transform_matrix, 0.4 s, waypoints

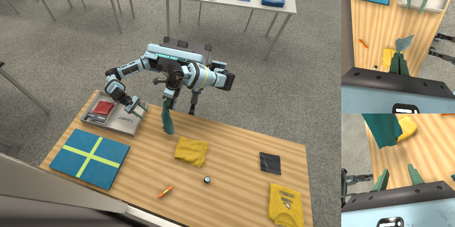R 534 -143 182, 4 75 -66, 98 -14 -11, 52. L 534 38 380, 20 -13 -97, -98 -1 -20, 2. Base. Camera 1046 248 1136, -50 -19 -84, -33 94 -2
right matrix: 0.178 0.983 0.036 0.534 0.645 -0.144 0.751 -0.143 0.743 -0.111 -0.660 0.182; gripper: 0.052
left matrix: -0.016 -0.980 0.199 0.534 -0.991 -0.011 -0.133 0.038 0.133 -0.199 -0.971 0.380; gripper: 0.002
base: 0.000 0.000 0.000

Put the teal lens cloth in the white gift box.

right matrix: 0.000 1.000 0.003 0.533 0.609 -0.003 0.793 -0.142 0.793 0.002 -0.609 0.166
left matrix: -0.016 -0.980 0.200 0.534 -0.991 -0.011 -0.133 0.038 0.133 -0.200 -0.971 0.380; gripper: 0.000
